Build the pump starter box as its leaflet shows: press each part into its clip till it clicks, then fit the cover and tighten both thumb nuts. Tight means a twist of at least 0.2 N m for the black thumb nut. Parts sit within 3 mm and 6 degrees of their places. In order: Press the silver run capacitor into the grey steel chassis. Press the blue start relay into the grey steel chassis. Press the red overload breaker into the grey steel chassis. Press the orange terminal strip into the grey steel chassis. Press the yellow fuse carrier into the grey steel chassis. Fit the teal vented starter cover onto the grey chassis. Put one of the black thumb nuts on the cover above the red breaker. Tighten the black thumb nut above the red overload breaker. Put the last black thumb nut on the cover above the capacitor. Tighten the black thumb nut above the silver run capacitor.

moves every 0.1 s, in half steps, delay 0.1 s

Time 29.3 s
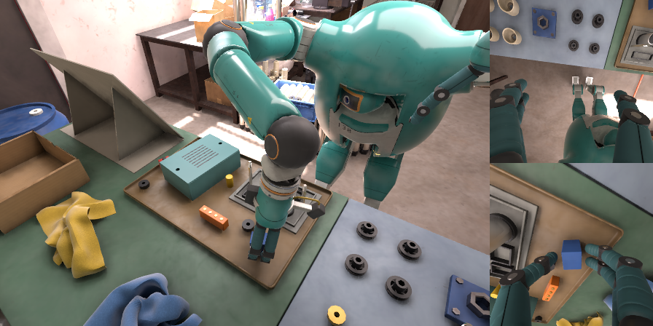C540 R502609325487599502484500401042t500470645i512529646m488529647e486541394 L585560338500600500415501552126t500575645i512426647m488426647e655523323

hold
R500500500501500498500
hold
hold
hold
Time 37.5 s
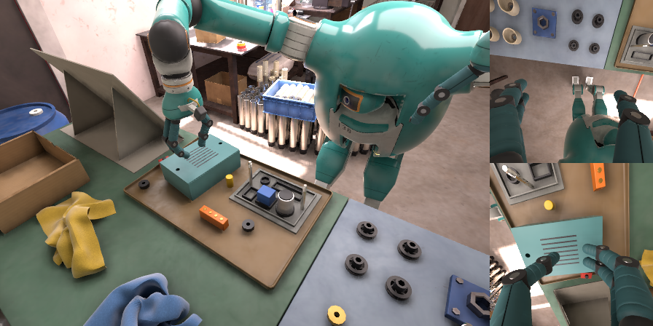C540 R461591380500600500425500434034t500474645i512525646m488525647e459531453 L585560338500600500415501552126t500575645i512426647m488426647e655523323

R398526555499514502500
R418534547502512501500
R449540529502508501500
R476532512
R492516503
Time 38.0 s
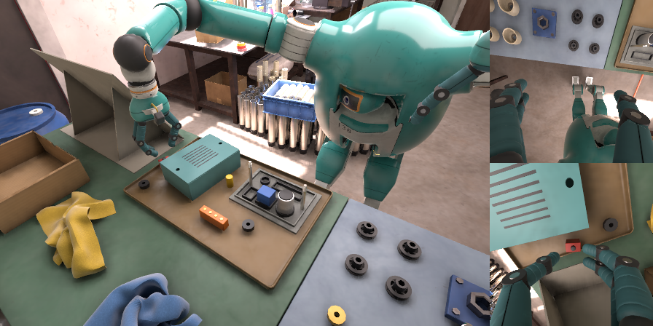C540 R440600391500600500419501442034t500474645i512525646m488525647e458536463 L585560338500600499415501552126t500575645i512426647m488426647e655523323

hold
R502500501
hold
hold
hold
R501518498t500495500i500505500m500505500e501496498
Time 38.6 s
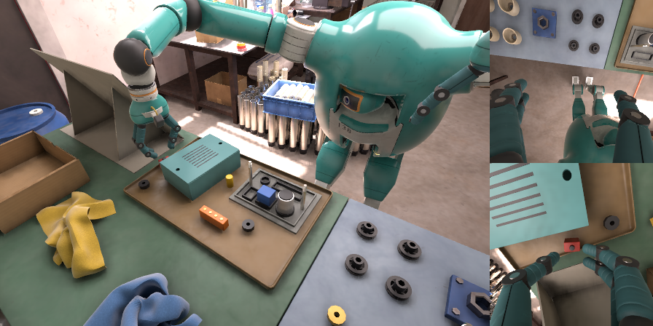C540 R440601391500600500419500442034t500474645i512525646m488525647e458536463 L585560338500600499415501552126t500575645i512426647m488426647e655523323

R501538498498498499500
R500544496m500504500
R498538499
R500520500
R502506501
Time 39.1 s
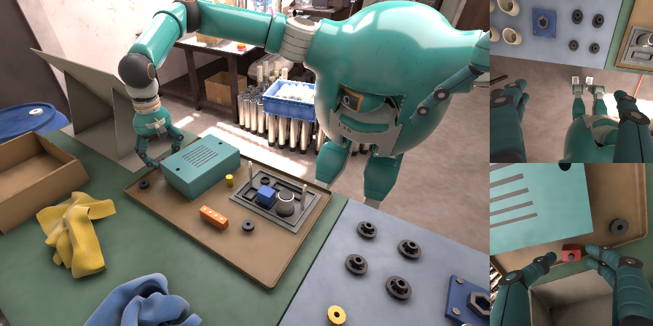C540 R440609391500600500419500441044t500469645i512529646m488530647e457538462 L585560338500600500415501552126t500575645i512426647m488426647e655523323

R500500500
hold
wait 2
Rt500504500i500496500m500495500
hold
Rt500504500m500495500
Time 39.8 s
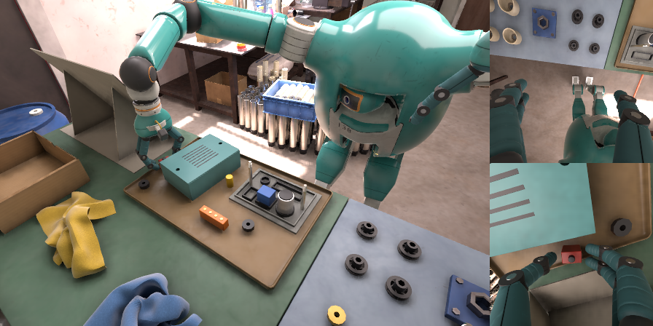C540 R440610391500600500419500441041t500470645i512528646m488528647e457538462 L585560338500600499415501552126t500575645i512426647m488426647e655523323

Rt500504500i500496500m500495500
Rt500504500i500496500m500495500
Rt500504500i500496500m500495500
Rt500504500i500496500m500495500
Rt500504500i500496500m500495500
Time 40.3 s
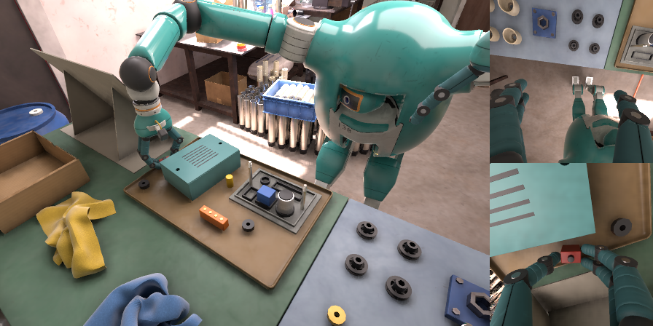C540 R440609391500600499419500441028t500476645i512522646m488521647e457538462 L585560338500600499415501552126t500575645i512426647m488426647e655523323

Rt500499500i500496500m500500499
Rt500504499i500498500m500496499
Rt500513495i500492497m500490496
Rt500522491i500486495m500483494
R500486500t500523490i500484494m500482493
R500462500i500484494
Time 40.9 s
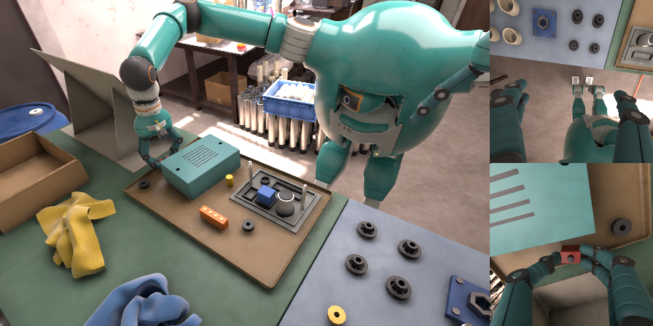C540 R440609391500600500419500441025t500478645i512520646m488519646e457538462 L585560338500600500415501552126t500575645i512426647m488426647e655523323

R511434494500498500500m500482493
R528410483500496500500
R553412470502492501500
R581432455502488501500e505474465
R602460446500484500500e505476455
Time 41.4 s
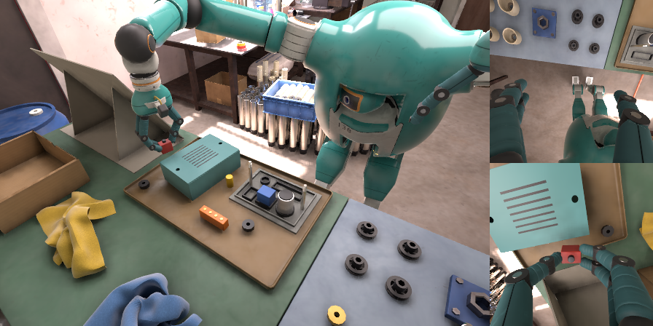C540 R446592387500600499421499438024t500479644i512520646m488519646e458534461 L585560338500600499415501552126t500575645i512426647m488426647e655523323

R608476442500484500500e507480447
R610488443501484498500e509482435
R610496441501484498500
R610506441500484500500
R610514443500484500500
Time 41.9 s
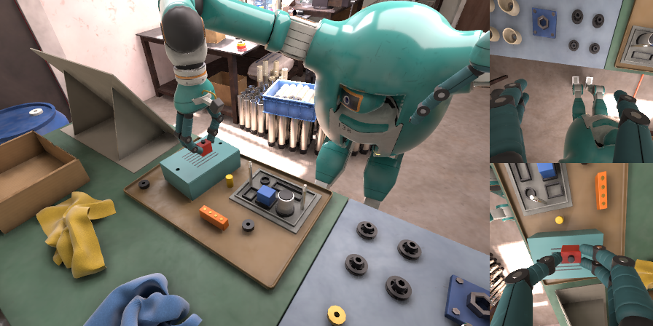C540 R478585371500600500433500426024t500479644i512520646m488519646e462528441 L585560338501600499415501552126t500575645i512426647m488426647e655523323

R596536450499486497500
R574566461499488497500e515514437
R547580476
R519570490
R503546499
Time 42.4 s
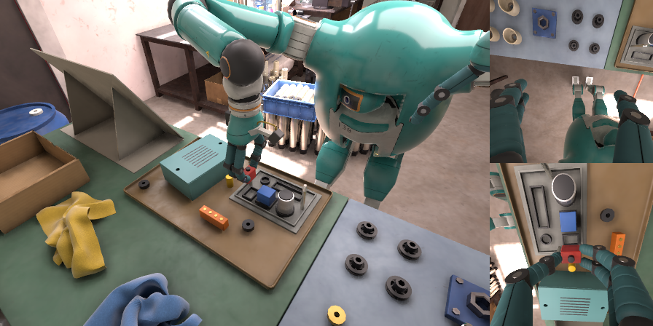C540 R498598360500600500440500420024t500479644i512520646m488519646e465531427 L585560338500600499415501552126t500575645i512426647m488426647e655523323

R499520502500498500500
R500504500
hold
hold
hold
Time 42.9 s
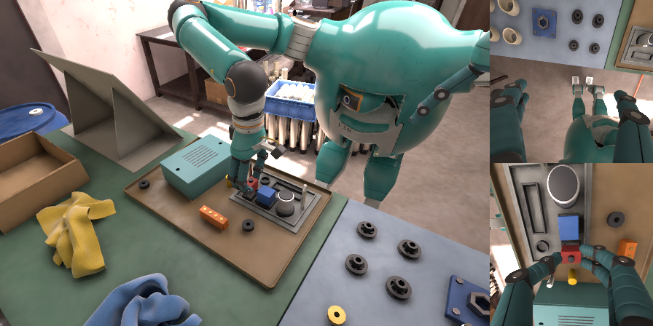C540 R498604360500600500441500419024t500479644i512520646m488519646e465533426 L585560338500600500415501552126t500575645i512426647m488426647e655523323

R498504499498498499500
R499510497498496499500
R498510499500496500500
R500506500t500521492i500483494
R500508500
R500512500
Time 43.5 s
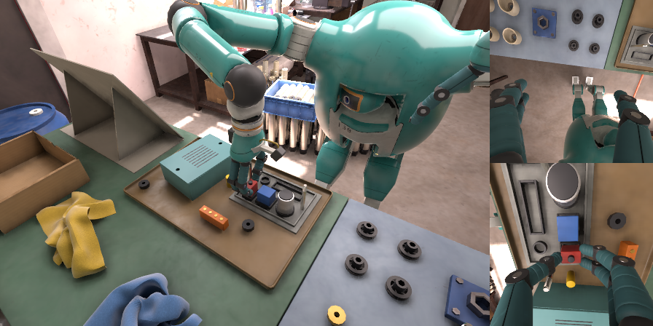C540 R498606360500600500443500418024t500479644i512520646m488519646e464534425 L585560338500600500415501552126t500575645i512426647m488426647e655523323

R500514500
R500518500
R500524500
R501522498
R500526500
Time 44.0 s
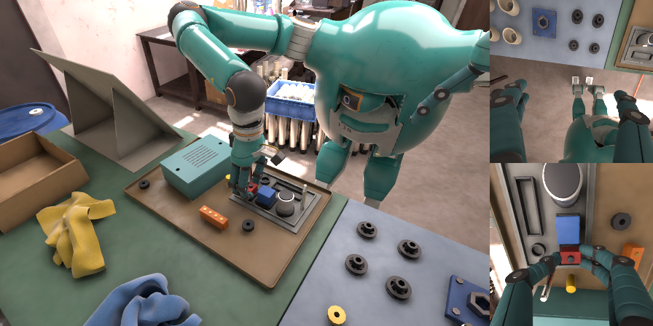C540 R498608360500600500443500418024t500478645i512519646m488519646e464536425 L585560338500600499415501552126t500575645i512426647m488426647e655523323

R500532500
R500536500
R500536500
R497530501
hold
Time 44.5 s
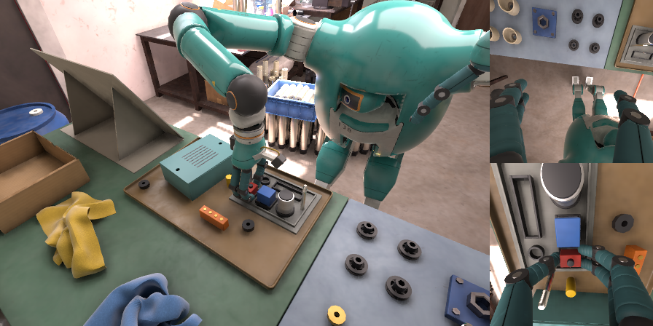C540 R498610360500600499443499418023t500478644i512518644m488519645e464537425 L585560338500600499415501552126t500575645i512426647m488426647e655523323

hold
hold
R497520501
R497512501e500498500
R497506501e503494499
R497500501
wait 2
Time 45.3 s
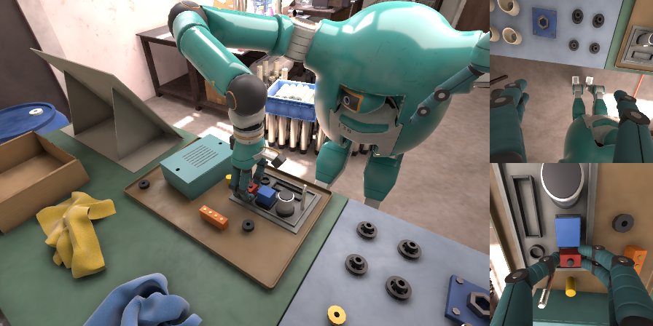C540 R498610360500600500443500418023t500478645i512518645m488519645e464536425 L585560338501600500415501552126t500575645i512426647m488426647e655524323

hold
hold
R497496501
R497494501
R498494499
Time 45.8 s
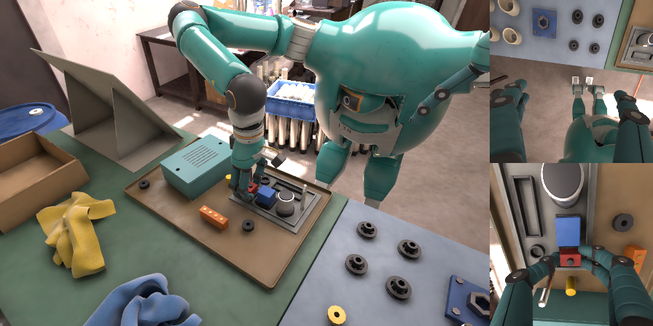C540 R498609360500600500443500418023t500478645i512518645m488519646e464536425 L585560338500600500415501552126t500575645i512426647m488426647e655524323

hold
Rt500523490i500486495m500483494
hold
R499494502
hold
Rt500517493i500489496m500487495
R498494499t500506498i500496499m500495499
Rt500499500i500501500m500501500
Rt500498500i500502500m500502500
Rt500497500i500503500m500503500
R500496500i500503500m500503500
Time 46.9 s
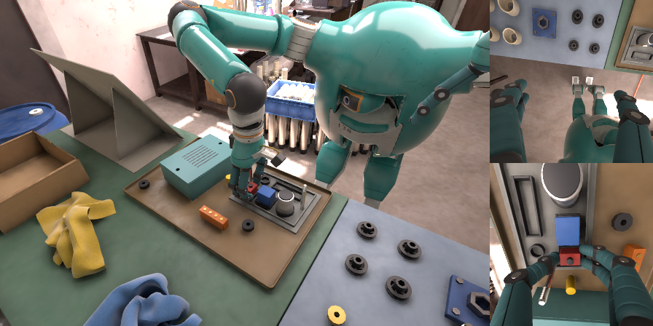C540 R498609360500600500443500418029t500475645i512521646m488521646e464535425 L585560338500600499415501552126t500575645i512426647m488426647e655523323

Rt500498500m500503500
Rt500499500i500503500m500503500
Ri500503500m500503500
Ri500503501
R500494500m500502500
R500474500i500502501
